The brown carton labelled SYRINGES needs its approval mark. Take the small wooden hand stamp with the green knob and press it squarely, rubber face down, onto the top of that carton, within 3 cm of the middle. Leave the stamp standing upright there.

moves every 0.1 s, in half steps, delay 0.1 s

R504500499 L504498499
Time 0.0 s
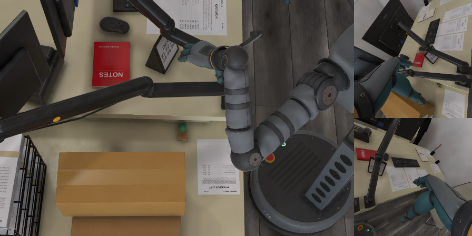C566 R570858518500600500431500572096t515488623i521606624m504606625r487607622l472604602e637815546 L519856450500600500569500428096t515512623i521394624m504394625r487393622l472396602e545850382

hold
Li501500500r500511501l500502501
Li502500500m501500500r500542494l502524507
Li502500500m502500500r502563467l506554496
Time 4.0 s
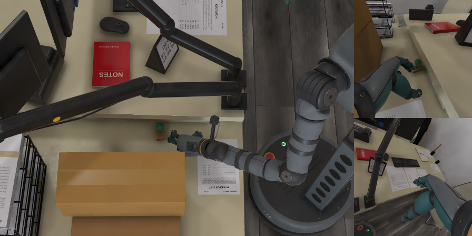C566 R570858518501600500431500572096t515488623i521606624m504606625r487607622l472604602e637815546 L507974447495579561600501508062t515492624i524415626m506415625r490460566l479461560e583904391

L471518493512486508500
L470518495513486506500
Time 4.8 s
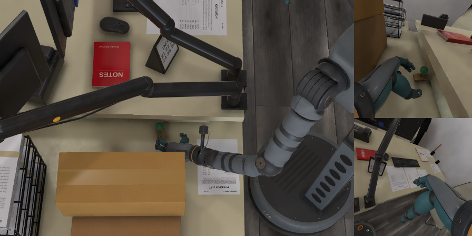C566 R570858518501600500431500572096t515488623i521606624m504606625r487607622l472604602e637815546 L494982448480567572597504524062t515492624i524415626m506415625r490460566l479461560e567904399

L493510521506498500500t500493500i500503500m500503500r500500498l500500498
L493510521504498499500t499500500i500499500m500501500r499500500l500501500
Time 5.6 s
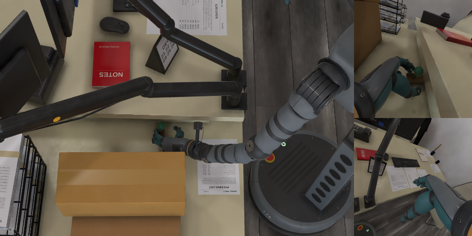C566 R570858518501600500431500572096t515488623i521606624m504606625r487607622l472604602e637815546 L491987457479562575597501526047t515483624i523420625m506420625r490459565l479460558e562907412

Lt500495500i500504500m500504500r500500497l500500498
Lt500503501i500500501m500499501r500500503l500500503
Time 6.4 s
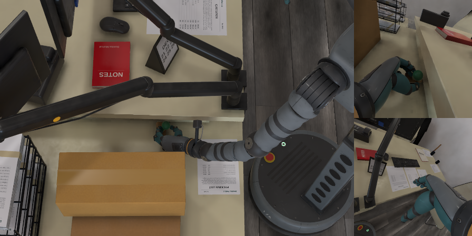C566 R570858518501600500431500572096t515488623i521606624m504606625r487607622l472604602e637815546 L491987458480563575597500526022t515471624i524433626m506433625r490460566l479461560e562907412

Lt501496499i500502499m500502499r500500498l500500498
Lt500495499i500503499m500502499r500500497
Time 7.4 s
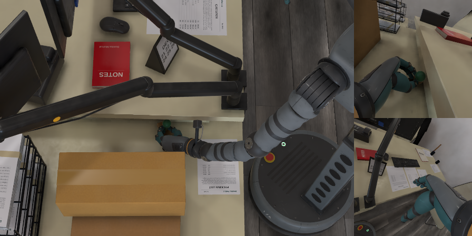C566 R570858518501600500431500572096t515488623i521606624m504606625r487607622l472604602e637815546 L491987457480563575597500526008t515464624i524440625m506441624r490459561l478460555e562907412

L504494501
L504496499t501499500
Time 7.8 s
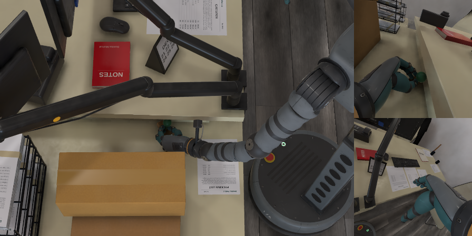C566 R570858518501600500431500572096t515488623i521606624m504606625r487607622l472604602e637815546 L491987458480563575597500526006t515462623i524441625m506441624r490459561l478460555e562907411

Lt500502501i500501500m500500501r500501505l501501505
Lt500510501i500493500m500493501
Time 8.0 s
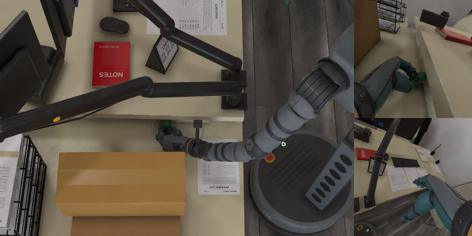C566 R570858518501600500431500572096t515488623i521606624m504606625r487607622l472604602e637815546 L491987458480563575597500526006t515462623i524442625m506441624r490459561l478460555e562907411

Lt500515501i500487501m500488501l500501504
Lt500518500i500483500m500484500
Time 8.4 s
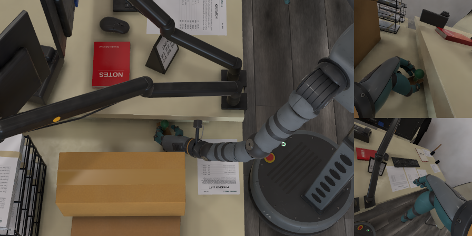C566 R570858518501600500431500572096t515488623i521606624m504606625r487607622l472604602e637815546 L491987458480563575597500526037t515479624i524427625m506427625r490460566l479461560e562907411

hold
hold
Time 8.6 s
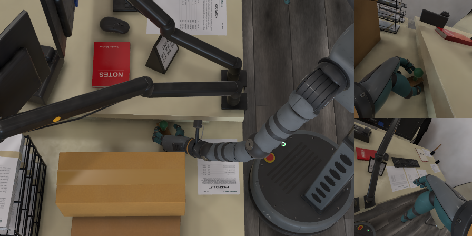C566 R570858518501600500431500572096t515488623i521606624m504606625r487607622l472604602e637815546 L491987458480563575597500526053t515487624i524419626m506419625r490460566l479461560e562907411

hold
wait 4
L499498502498500499500t500499500i500501500m500501500
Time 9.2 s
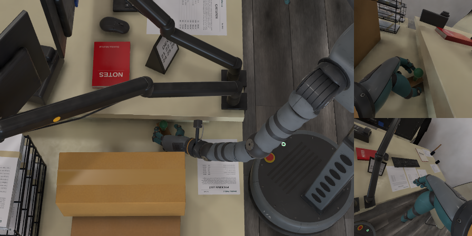C566 R570858518501600500431500572096t515488623i521606624m504606625r487607622l472604602e637815546 L491987458480563575597500526053t515487624i524419626m506419625r490460566l479461560e562907411

L496502507496498499500
L493502508494498498500
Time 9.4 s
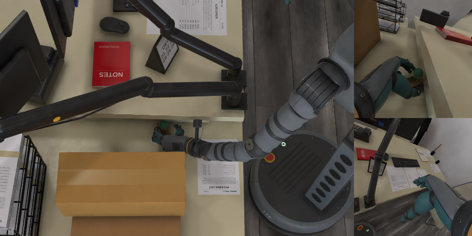C566 R570858518501600500431500572096t515488623i521606624m504606625r487607622l472604602e637815546 L491987458480564574596500526052t515487624i524419626m506420625r490460566l479461560e562907413

L496502507494498498500t500498500i500503500m500502500
L494502506494498498500t500496500i500502500
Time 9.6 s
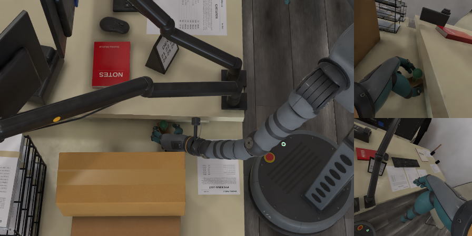C566 R570858518501600500431500572096t515488623i521606624m504606625r487607622l472604602e637815546 L490988459480566572596500527051t515486624i524420626m506420625r490460566l479461560e562907414

L494504506494498498500t500492499i500503499m500504499r500500498l501500498
Lt500499500i500501500m500501500r499500500l501500500
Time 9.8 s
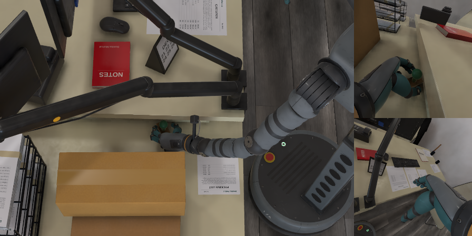C566 R570858518501600500431500572096t515488623i521606624m504606625r487607622l472604602e637815546 L489988459480567571596500528048t515484624i524421626m506421625r490460566l479461560e561907414

L501498503
Ll500500501
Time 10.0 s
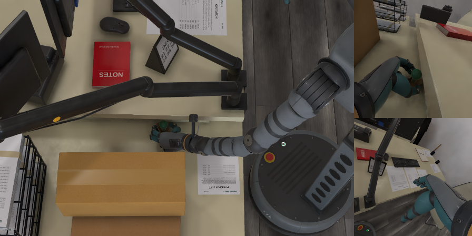C566 R570858518501600500431500572096t515488623i521606624m504606625r487607622l472604602e637815546 L489989460480568571596500528045t515483624i524422625m506422625r490460565l479461559e561907416

Lt500495500i500505500m500505500r500500501
Lt500488500i500511500m500511500
Li500513500m500512500
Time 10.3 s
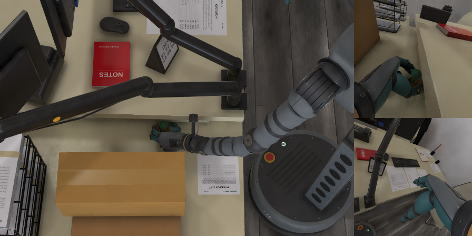C566 R570858518501600500431500572096t515488623i521606624m504606625r487607622l472604602e637815546 L489988460480568571596500528044t515483624i524423626m506423625r490460566l479461560e561907416

Lt500489500i500513500m500512500
Lt500490500i500509500m500511500
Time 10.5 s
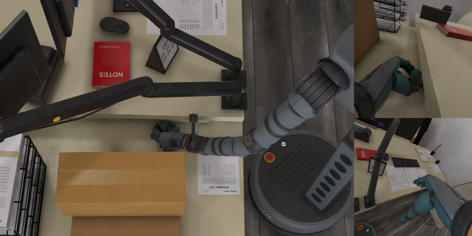C566 R570858518501600500431500572096t515488623i521606624m504606625r487607622l472604602e637815546 L489988460480568571596500528024t515473624i524434626m506434625r490460566l479461560e561907416

Lt500492500i500506500m500505500
Lt500496500i500504500m500501500
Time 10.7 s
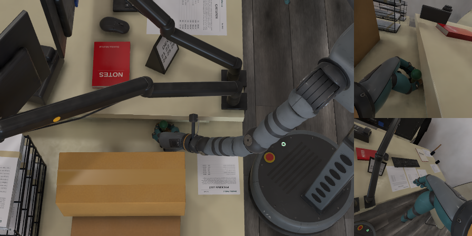C566 R570858518501600500431500572096t515488623i521606624m504606625r487607622l472604602e637815546 L489988460480568571596500528014t515468624i524439626m506439626r490460566l479461560e561907416

Lt500498499i499503499m500503499
Lt500494497i499504498m500505498r500500497l500500498
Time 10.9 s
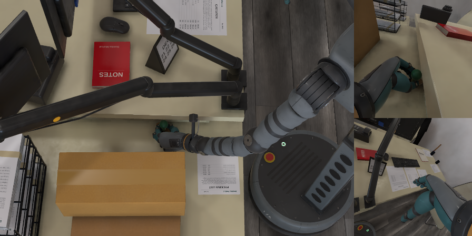C566 R570858518501600500431500572096t515488623i521606624m504606625r487607622l472604602e637815546 L489988460480568571596500528012t515467625i524440626m506439626r490460566l479461560e561907416

Ll501500497
Lt500491498i500504499m500505498r500500497
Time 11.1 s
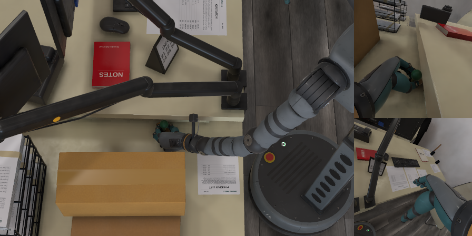C566 R570858518501600500431500572096t515488623i521606624m504606625r487607622l472604602e637815546 L489988460480568571596500528011t515467625i524442625m506440626r490460565l479461559e561907416

Lr500500497l501499497
Lr500500497
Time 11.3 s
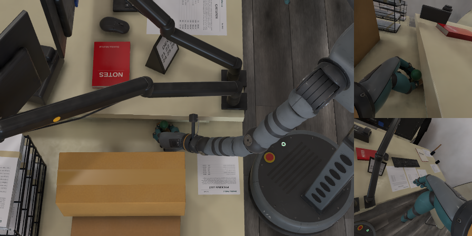C566 R570858518501600500431500572096t515488623i521606624m504606625r487607622l472604602e637815546 L489989460480568571596500528011t515467624i524442625m506441625r490460563l479461557e561907416

Lr500500497l500500498
Lr500499497l500500498
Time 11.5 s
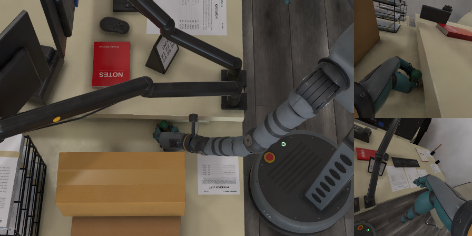C566 R570858518501600500431500572096t515488623i521606624m504606625r487607622l472604602e637815546 L489988460480568571596500528010t515467625i524442625m506441625r490460561l479460555e561907416

L506496495
L505492489497502501500
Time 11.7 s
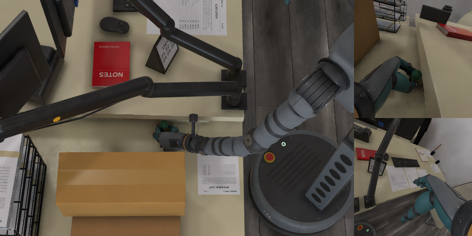C566 R570858518501600500431500572096t515488623i521606624m504606625r487607622l472604602e637815546 L489988460480568571596500528010t515467625i524442625m506441625r490460559l479460554e561907415

L509486478497504501500r500499499l500499499
L513480471497506501500
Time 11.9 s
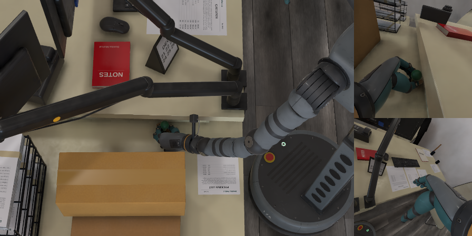C566 R570858518501600500431501572096t515488623i521606624m504606625r487607622l472604602e637815546 L489988458480569570596500527010t515467625i524443625m506441626r490459558l479460553e562907412

L519476466494508498500
L522472463492508498500
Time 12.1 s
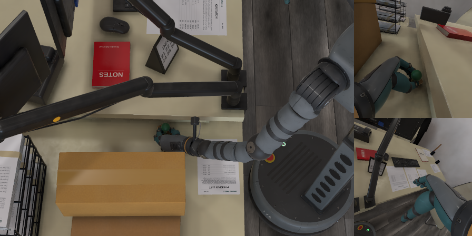C566 R570858518501600500431501572096t515488623i521606624m504606625r487607622l472604602e637815546 L490986456481569570597501525010t515467625i524443625m506441626r490459558l478459553e563906409

L528468465490512497500
L535464469489516496500
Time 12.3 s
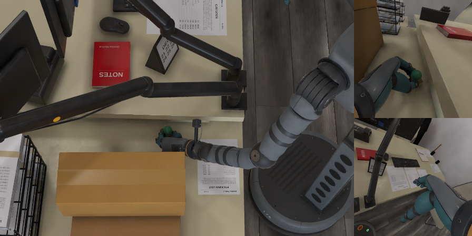C566 R570858518501600500431500572096t515488623i521606624m504606625r487607622l472604602e637815546 L492984451484571568597500522010t515467625i524443625m506441626r490459558l478459553e566905402

L539458477485518495500
L538450485482520497500
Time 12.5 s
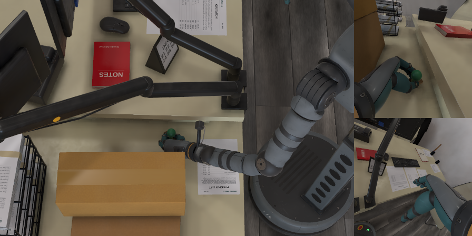C566 R570858518501600500431501572096t515488623i521606624m504606625r487607622l472604602e637815546 L497979447491576564599499515010t515467625i524443625m506441626r490459558l478459553e573902392

L533438489480518498500
L521428492480516498500
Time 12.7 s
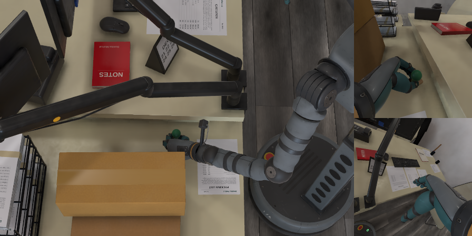C566 R570858518501600500431501572096t515488623i521606624m504606625r487607622l472604602e637815546 L501974445496581559600499507010t515467625i524443625m506441626r490459558l478459553e579902389

L508418494481510500500t502492497i499502499r500499499
L494406498485506502500
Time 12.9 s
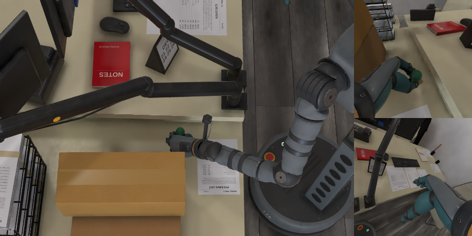C566 R570858518501600500431501572096t515488623i521606624m504606625r487607622l472604602e637815546 L503968444499584554600499504010t515467625i524443625m506441626r490459558l478459553e581901387

L485400502489500503500
L478396504492498504500
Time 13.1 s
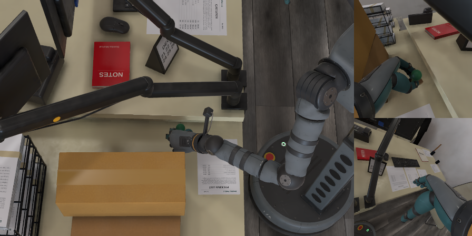C566 R570858518501600500431501572096t515488623i521606624m504606625r487607622l472604602e637815546 L502955443499588547600500502010t516467624i524442625m506441625r490458557l478459553e582899384

L475398500497494503500
L472400495499490504500
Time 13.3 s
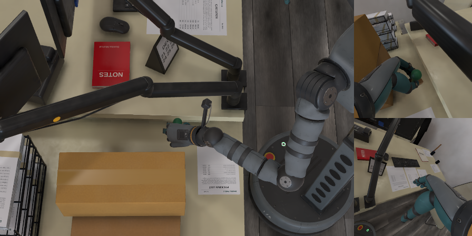C566 R570858518501600500431501572096t515488623i521606624m504606625r487607622l472604602e637815546 L500946443498589545600501503010t516467624i524442625m506441625r490458557l478459553e581898384

L468404488503488505500
L464406480505488506500
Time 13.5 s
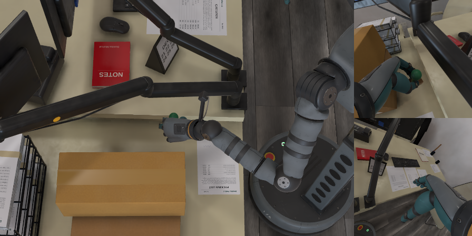C566 R570858518501600500431501572096t515488623i521606624m504606625r487607622l472604602e637815546 L496936443495589545600503507010t516467624i524442625m506441625r490458557l478459553e578896383

L462408473505484506500
L460410467506482506500
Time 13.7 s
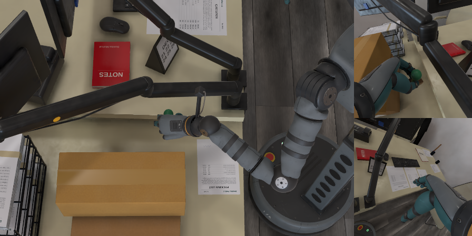C566 R570858518501600500431500572096t515488623i521606624m504606625r487607622l472604602e637815546 L491923440490588546599505513010t516467624i524442625m506441625r490458557l478459553e574894382

L456418459511480505500e473480494
L455424448511478504500t500492498
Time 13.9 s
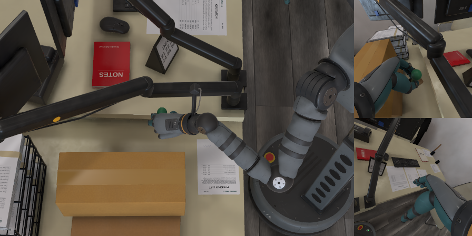C566 R570858518501600500431500572096t515488623i521606624m504606625r487607622l472604602e637815546 L485913436484587548598507520010t516467624i524442625m506441625r490458557l478459553e571891381

L458430441511478504500
L458436434511476504500
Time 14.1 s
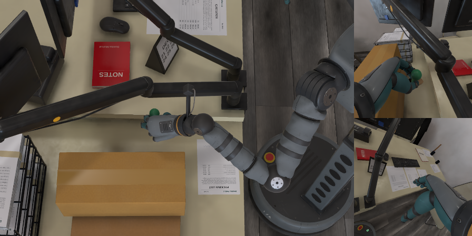C566 R570858518501600500431500572096t515488623i521606624m504606625r487607622l472604602e637815546 L480905430479584550595507529011t516467624i524442625m506441625r490458557l478459553e568890381

L458446426511474504500
L459456418511474504500
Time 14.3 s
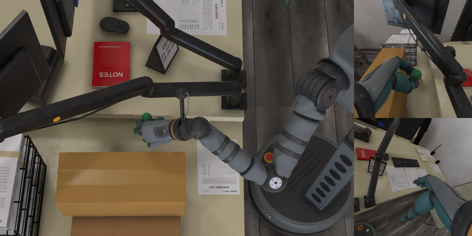C566 R570858518501600500431500572096t515488623i521606624m504606625r487607622l472604602e637815546 L475898422473582551592506538011t516467624i524442625m506441625r490458557l478459553e566888381

L460466414510474503500
L464478409510474501500
